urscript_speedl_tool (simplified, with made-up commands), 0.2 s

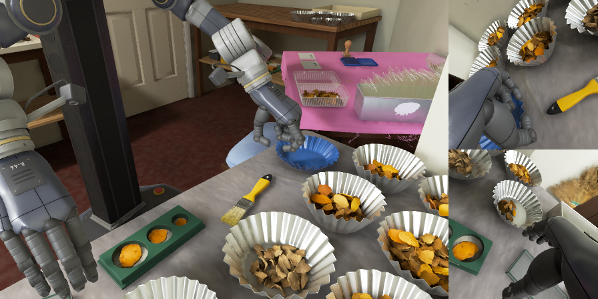R -209 320 286, 0 100 1, 70 0 -72, 90, tips 15 -4 125, 21 100 126, 4 101 125, -12 101 122, -28 100 104. L 104 340 571, 0 100 0, -85 0 53, 15, tips 18 -26 106, 17 -69 108, 6 -43 74, -10 -40 66, -21 -39 59. Base. Camera 405, -1 51 86, 100 2 0

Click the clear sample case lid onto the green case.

right: speedl(in_tool([-0.215, 0.015, 0.020, -0.01, -0.02, 0.65]), a=5)
right: rq_move(11)
right: set_thumb([0.000, 0.000, 0.000])
right: set_index([0.000, 0.000, 0.000])
right: set_middle([0.000, 0.000, 0.000])
right: set_ring([0.000, 0.000, 0.000])
right: set_little([0.000, 0.000, 0.000])
left: speedl(in_tool([-0.007, -0.002, 0.000, 0.00, 0.00, 0.00]), a=5)
left: rq_move(215)
left: set_thumb([0.000, 0.000, 0.000])
left: set_index([0.000, 0.000, 0.000])
left: set_middle([0.000, 0.000, 0.000])
left: set_ring([0.000, 0.000, 0.000])
left: set_little([0.000, 0.000, 0.000])
set_base([0.000, 0.000, 0.00])
